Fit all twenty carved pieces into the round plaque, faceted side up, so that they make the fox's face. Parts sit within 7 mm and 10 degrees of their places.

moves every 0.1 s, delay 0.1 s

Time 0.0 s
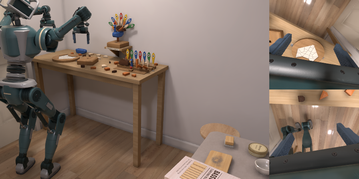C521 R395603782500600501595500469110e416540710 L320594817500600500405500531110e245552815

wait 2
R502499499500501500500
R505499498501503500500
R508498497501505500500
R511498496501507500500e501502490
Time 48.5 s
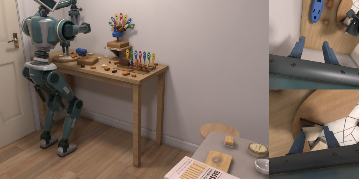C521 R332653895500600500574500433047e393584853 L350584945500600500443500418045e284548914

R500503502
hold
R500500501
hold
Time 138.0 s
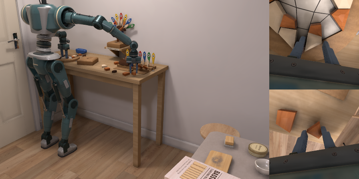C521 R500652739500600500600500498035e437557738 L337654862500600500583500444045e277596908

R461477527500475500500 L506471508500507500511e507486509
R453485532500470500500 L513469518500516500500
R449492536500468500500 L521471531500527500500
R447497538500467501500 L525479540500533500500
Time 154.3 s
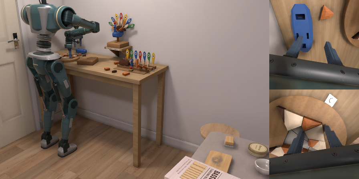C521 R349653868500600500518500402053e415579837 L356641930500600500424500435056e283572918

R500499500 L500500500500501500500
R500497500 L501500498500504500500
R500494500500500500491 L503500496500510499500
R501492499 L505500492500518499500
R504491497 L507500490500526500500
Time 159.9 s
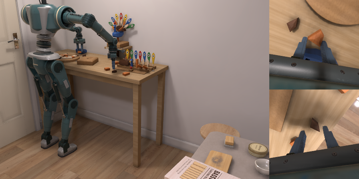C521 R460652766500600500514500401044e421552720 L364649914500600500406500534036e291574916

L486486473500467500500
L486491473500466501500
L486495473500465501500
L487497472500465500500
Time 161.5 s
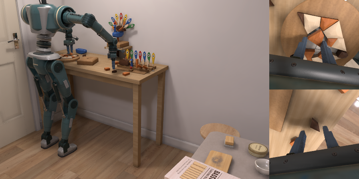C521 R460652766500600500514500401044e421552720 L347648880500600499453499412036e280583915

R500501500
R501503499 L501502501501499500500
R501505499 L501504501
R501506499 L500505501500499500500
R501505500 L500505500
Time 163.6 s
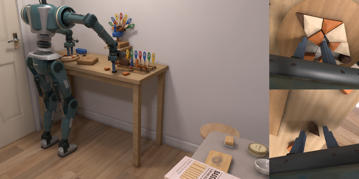C521 R461657766500600500514500401044e424553722 L347653881500600500455500411036e280586914

hold
R500501500
hold
hold
R500500500500499501476 L500500500500500500507
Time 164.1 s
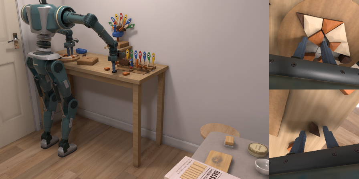C521 R461657766500600500514500401044e424553723 L347653881500600500455500411036e280586913

hold
R500500500500500500500
hold
hold
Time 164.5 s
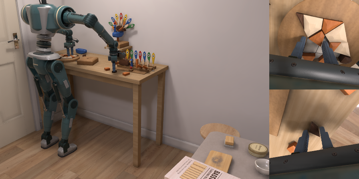C521 R461657766500600500514500401025e424553723 L347653881500600500455500411043e280586913

hold
R500499500
R500492501 L500498500
R497485503500501500500 L500495500
R487479511500505500500 L500491501
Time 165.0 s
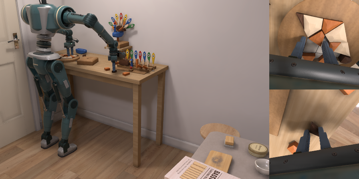C521 R461656766500600500514500401023e424552722 L347653881500600500455500411043e280585914

R476477521500509500500 L500486501
R466479531500513500500 L503472503500502500500
R459483537500515500500e502503502 L507458506500505501500
R455487540500516500500e508507507 L514452513500510501500
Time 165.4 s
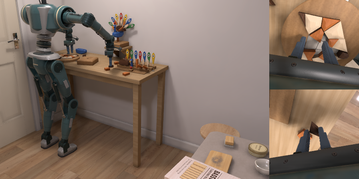C521 R452647774500600500502500400023e421551719 L348646881500600500454500411043e280582915

R454490541500517501500 L522453520500516500500
R454493541500517501500 L531463527500522500500
R454494541500518501500 L538473532500527500500
R454495541500518500500 L541485535500528500500
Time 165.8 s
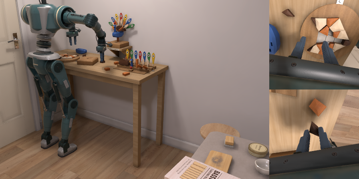C521 R433642792500600500479500402023e427553725 L356627889500600500436500423043e286572918

R455496540500518500500 L539495534500527500500
R454497540500518501500 L531506528500523500500
R454497541500518501500e530510569 L522514520500517499500
R454498541500517500500 L512516511500509499500
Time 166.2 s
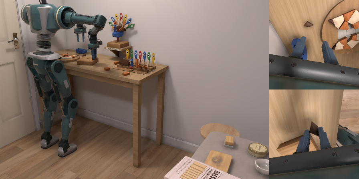C521 R414641809500600500455500411023e440557745 L372624902499600500412499453043e298567916

R455498541500517500500 L505514505
R454499541500518501500 L501508501501501500500
R454499541500518500500
R454499541500517500500e488517576
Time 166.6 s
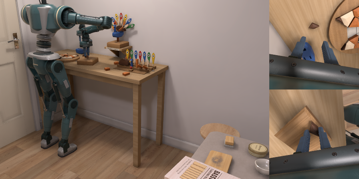C521 R394640827500600500434500425023e447563778 L375629906500600500408499460043e301570915

R454500541500517500500e481516571
R454500541500518500500e474517565
R454500541500518500500e469516559
R454500541501517500500
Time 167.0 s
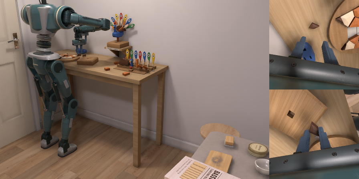C521 R375640844500600499417500444023e440570809 L375629905500600500408500461043e301569915

R454501542501517500500
R455502541501517500500
R455502541500516500500
R455504541500516500500
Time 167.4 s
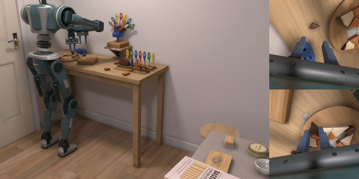C521 R356640862500600499406500466023e423577830 L375629905500600500408500461043e301569915

R456506540501516500500
R462508535501514500500
R470509527501511500500
R482510518501507500500
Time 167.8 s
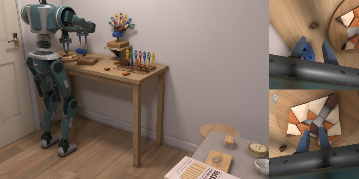C521 R337642878500600499401500488023e403581843 L375629905500600500408500461043e301569915

R491510510501504500500
R497506504
hold
hold
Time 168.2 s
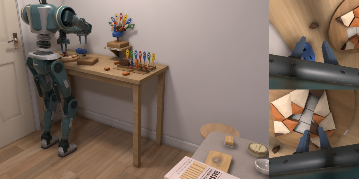C521 R332646883500600499400500496023e396583846 L375629905500600500408500461043e301569915

R501501500
R500503500
R500505499
R500505499
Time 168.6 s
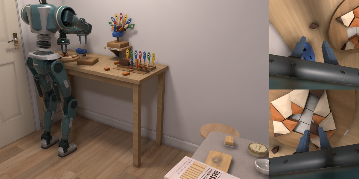C521 R332647883500600500400500496023e396583845 L375629905500600500408500461043e301569915

R500506500
R500506500
R500506500
R500506500
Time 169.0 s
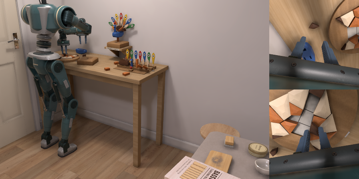C521 R332649883500600500400500496023e396584845 L375629905500600500408500461043e301569915

R500506500
R500505500
R499504501
R498502501
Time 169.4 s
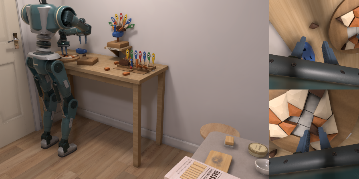C521 R332651883500600500400500496023e396585845 L375629905500600500408500461043e300569915

hold
hold
R500500501
hold
R500500500500500501508
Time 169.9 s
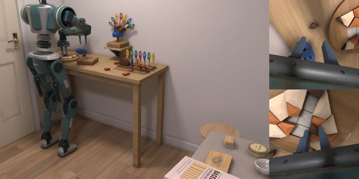C521 R332652883500600500400500496023e395585845 L375629905500600500408500461043e301569915

hold
R500500500500500500500
hold
R500500500
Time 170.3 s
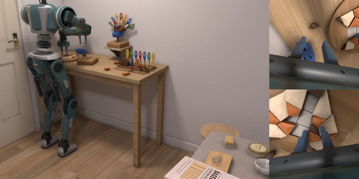C521 R332652883500600500400500496031e395585845 L375629905500600500408500461043e301569915

R500498500
R501495500500500500527
R501492499
R503492496
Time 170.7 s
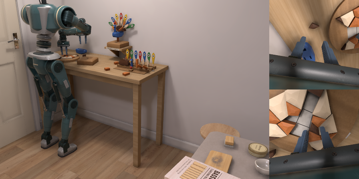C521 R332651884500600500400500496034e395585845 L375629905500600500408500461043e301569915

R513492486
R525492474
R534494463
R539496457
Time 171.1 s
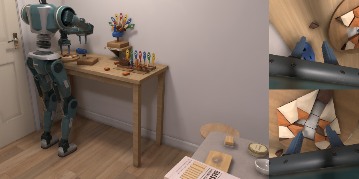C521 R337647878500600500400500496058e403583842 L375629905500600500408500461043e300569915

R542497455 L500501500500504500500
R543498454499502500500 L500502500500510500500
R543499455499504500500 L501505499500518500500
R544499456500506500500e541490454 L502508497500526500500
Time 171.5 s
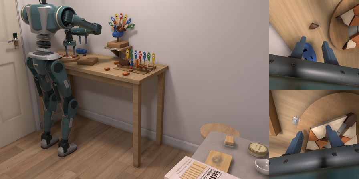C521 R354646859500600500400500497058e422582829 L375629905500600500406500467043e301569915

R544499456500507500500 L502513497500532500500
R544500457499509500500 L501518497500535500500
R544500458499510500500 L502524497499534500500
R544500458499511500500 L501530497499531500500
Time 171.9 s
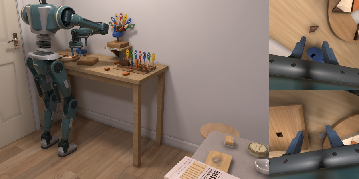C521 R372645841499600501400499507058e439578806 L376634904500600500400500510043e302571914

R546500458499511499500 L501534498500524500500
R546500459499510499500e510476425 L501534498500516499500
R546500460500510500500e501472423 L500527499500509499500
R547500460500511500500e492470424 L500518500
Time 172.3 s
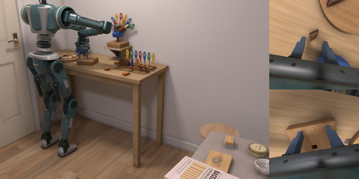C521 R391645823500600500403500522058e446570775 L377648903500600500410500544043e303576912

R547501460500511500500e483472427 L500508500
R547501461500511499500
R548501462500511499500
R549501462499511500500
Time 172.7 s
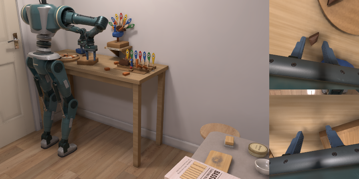C521 R411646806500600500407499537058e440558744 L377653903500600500412500547043e304578911

R549501462499511500500
R549501463500511499500
R549501463500510499500
R550502464500509500500e483494483
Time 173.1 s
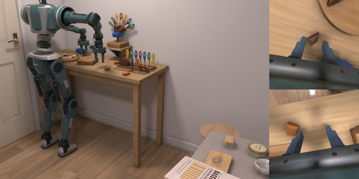C521 R432646790500600500414500552058e428550726 L377653903500600500412500547043e304578911

R550503464499509500500e488496488
R551503465500507499500e493500494
R551503465500504499500
R551503465500502500500
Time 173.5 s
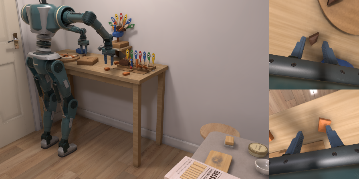C521 R453647774500600500422500562058e422548721 L377653903500600500412500547043e304578911

R551504466499501500500
R550506468
R544507472
R536508477
